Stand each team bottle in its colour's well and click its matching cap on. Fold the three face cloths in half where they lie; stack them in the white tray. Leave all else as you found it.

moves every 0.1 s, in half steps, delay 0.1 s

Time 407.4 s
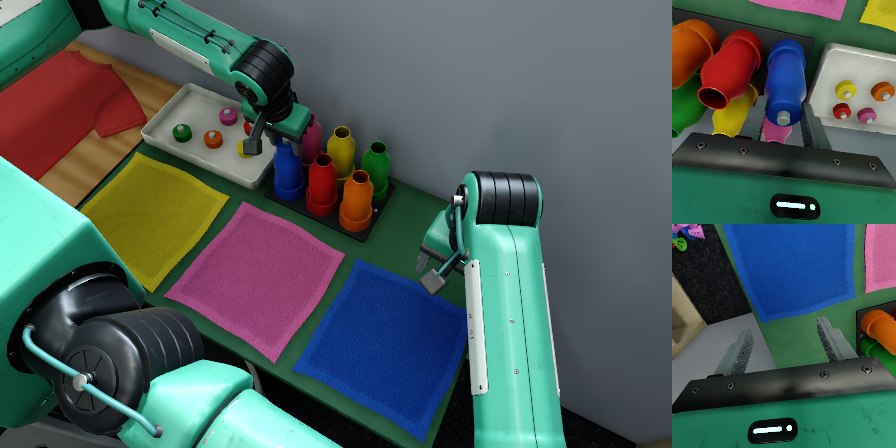C559 R548660323499600500417499555077e537620231 L482674399510598519411500546040e398623439

L496506501
L494504500500498500500
L494504500501494502500
L497506503500494500500
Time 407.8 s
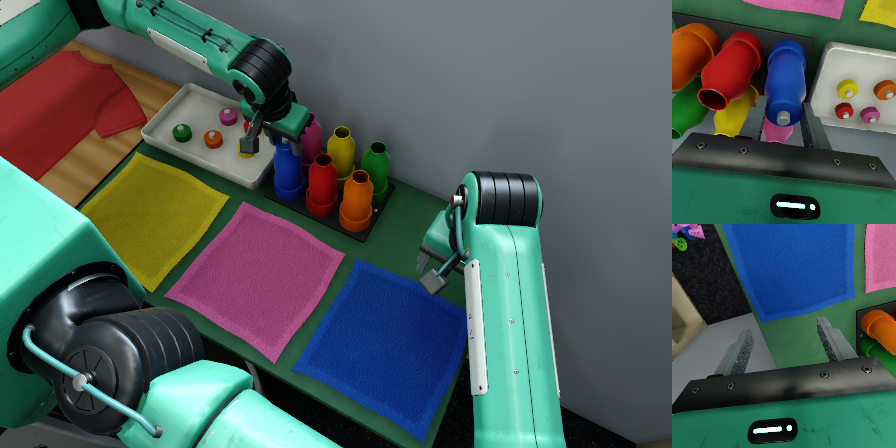C559 R548660323500600501417499555077e537620231 L482674399511598519412501547040e397623439

L499506503500500500500
L499504503500506500500
L499504503500506500500
hold
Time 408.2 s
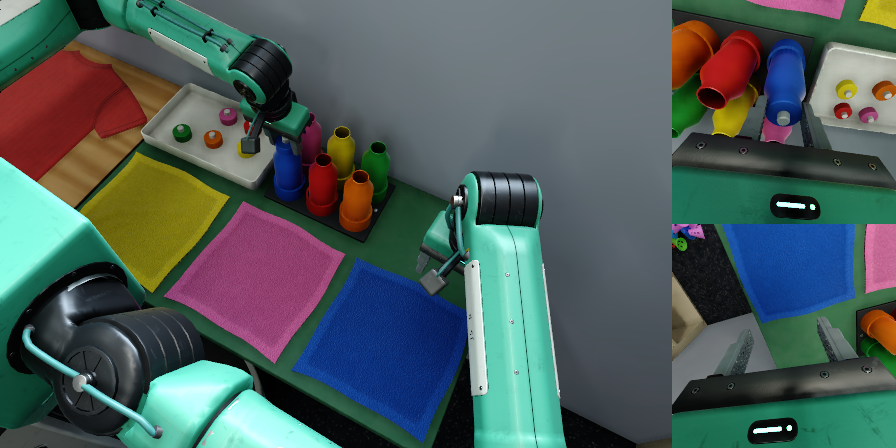C559 R548660323500600501417499555077e538620231 L482674400511598518412501548040e397623439

L501506502500496500500
L500506500500492500500
L500504500500496500500
L500504500500504500500
